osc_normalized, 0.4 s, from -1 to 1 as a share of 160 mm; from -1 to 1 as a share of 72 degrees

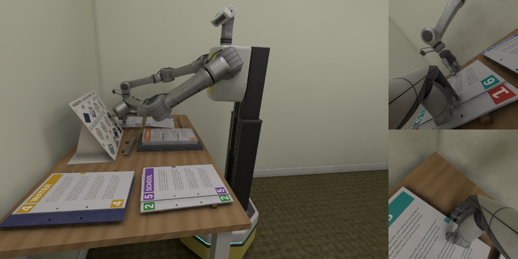R 709 -387 776, -7 58 -81, 8 -81 -58, 23, tips 15 31 134, 26 71 136, 7 71 135, -11 43 71. L 673 -208 781, 12 -42 -90, -23 87 -44, 0, tips 22 -47 87, 19 -52 135, 6 -47 80, -11 -43 72. Base. Camera 335 1124 1180, -11 -94 -31, -99 10 6

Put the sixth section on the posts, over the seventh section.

[-0.002, 0.020, 0.061, 0.111, 0.009, 0.000, 0.56, 0.000, 0.000, 0.000, 0.000, 0.000, 0.000, -0.006, -0.005, 0.003, 0.000, 0.000, 0.000, 0.000, 0.001, -0.003, 0.000, 0.000, 0.000, 1.00, 0.000, 0.000, 0.000, -0.006, 0.002, -0.002, 0.000, 0.000, 0.000, 0.000, 0.000, 0.000, 0.000, 0.000, 0.000]
